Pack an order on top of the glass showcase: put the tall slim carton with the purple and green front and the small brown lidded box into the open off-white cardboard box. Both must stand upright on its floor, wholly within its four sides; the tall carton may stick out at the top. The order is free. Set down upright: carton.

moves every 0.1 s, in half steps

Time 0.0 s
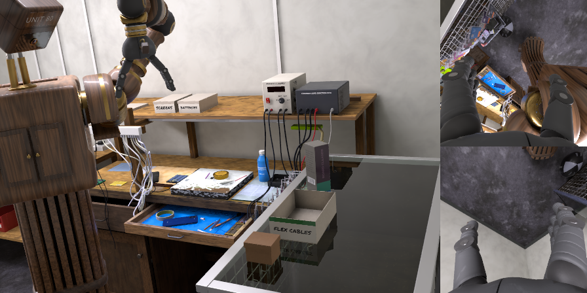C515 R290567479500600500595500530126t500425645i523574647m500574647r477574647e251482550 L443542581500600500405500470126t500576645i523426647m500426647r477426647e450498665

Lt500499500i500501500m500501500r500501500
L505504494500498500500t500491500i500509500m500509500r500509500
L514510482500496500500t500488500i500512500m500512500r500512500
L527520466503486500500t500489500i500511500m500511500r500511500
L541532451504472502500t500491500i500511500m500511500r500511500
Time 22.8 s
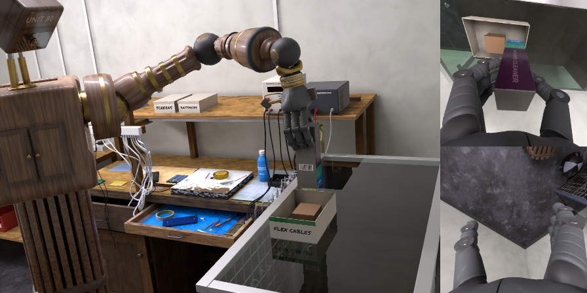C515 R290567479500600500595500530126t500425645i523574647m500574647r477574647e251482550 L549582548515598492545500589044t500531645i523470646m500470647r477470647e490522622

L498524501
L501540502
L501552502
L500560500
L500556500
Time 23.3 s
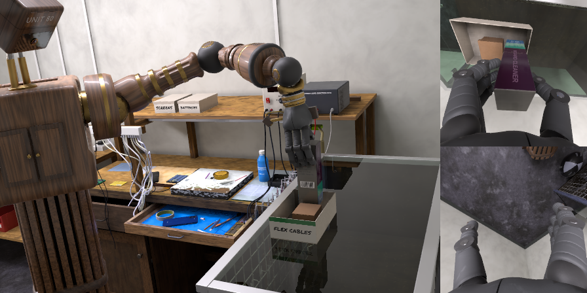C515 R290567479500600500595500530126t500425645i523574647m500574647r477574647e251482550 L550596548515599492545501589044t500531645i523470646m500470647r477470647e492529623

L498544501
L498530501
L497520500
L498514501
L498508501
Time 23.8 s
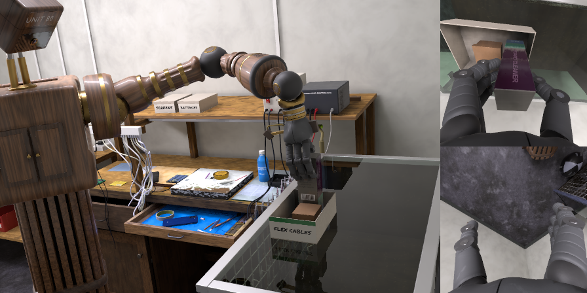C515 R290567479500600500595500530126t500425645i523574647m500574647r477574647e251482550 L549603548515599492545500589044t500531645i523470646m500470647r477470647e494533624

hold
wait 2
L500502500t500496499i500503499m500503499r500503499
L500504500t500501500i500501500m500501500r500501500
Lt500502500i500498500m500498500r500498500
Lt500503500i500497500m500497500r500497500
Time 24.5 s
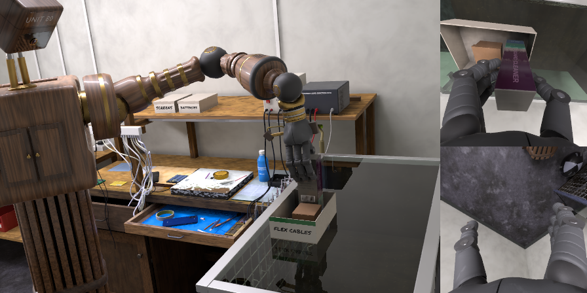C515 R290567479500600500595500530126t500425645i523574647m500574647r477574647e251482550 L549604548515598492545500589046t500533645i523470646m500470647r477470647e494533623

Lt500503500i500495500m500495500r500495500
Lt500507500i500492500m500492500r500492500
L498496501t500515500i500485500m500485500r500485500
L498490501t500522500i500478500m500478500r500478500
L500484500t500526500i500476500m500476500r500474500
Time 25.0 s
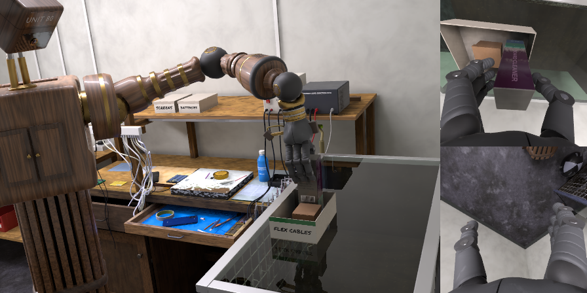C515 R290567479500600500595500530126t500425645i523574647m500574647r477574647e251482550 L549604548515598492545500589065t500542645i523459647m500459647r477459647e494533624

L500476500t500530499i500474500m500474500r500472499
L500464500t500523499i500479499m500479499r500483500
L498452501t500516499r500490500
L498436501i500494500r500495500
L497424502t500503500i500498500m500498500
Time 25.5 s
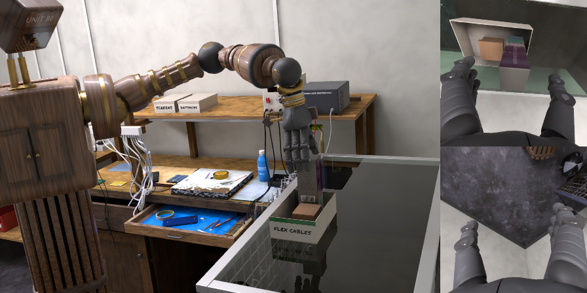C515 R290567479500600500595500530126t500425645i523574647m500574647r477574647e251482550 L549595548515598492545501589126t500574645i523427646m500427646r477429647e492528624

L495418504
L494420505
L491428504
L491442504
L495458504
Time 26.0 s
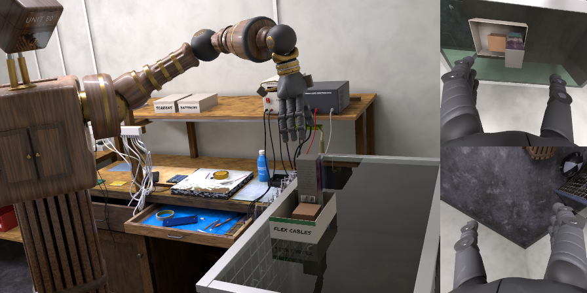C515 R290567479500600500595500530126t500425645i523574647m500574647r477574647e251482550 L547573549515598492545501589126t500576645i523426646m500426646r477426647e488518624

L498472504
L498486501t500499500
hold
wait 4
L501500502
hold
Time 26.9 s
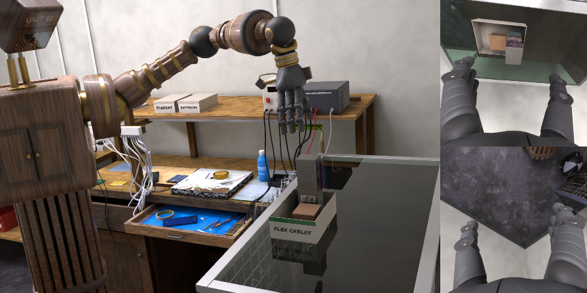C515 R290567479500600500595500530126t500425645i523574647m500574647r477574647e251482550 L547569549515598492545501589126t500575645i523426646m500426646r477426647e487516623

hold
hold
hold
L498500501
hold
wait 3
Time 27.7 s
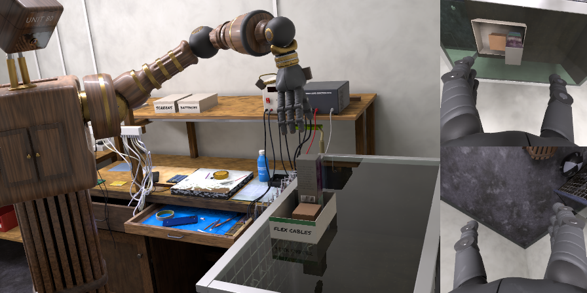C515 R290567479500600500595500530126t500425645i523574647m500574647r477574647e251482550 L547569550515598492545501589126t500575645i523426646m500426646r477426647e488517623

hold
hold
hold
hold
hold
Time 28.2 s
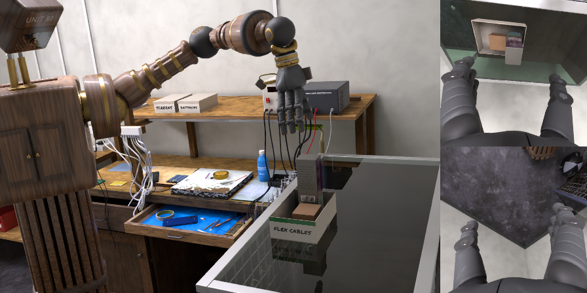C515 R290567479500600500595500530126t500425645i523574647m500574647r477574647e251482550 L547569549515598492545501589126t500575645i523426646m500426646r477426647e488517623

done
